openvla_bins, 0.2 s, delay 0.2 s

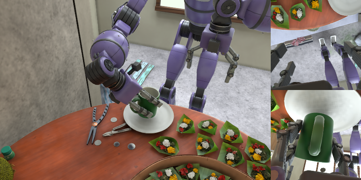R 46 44 830, 62 41 67, -41 -56 72, 76. L 263 -65 805, -1 77 64, -90 -28 33, 128. Camera 1403, 1 -77 -64

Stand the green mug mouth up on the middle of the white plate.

129 128 128 129 129 129 124 128 128 128 128 128 128 255
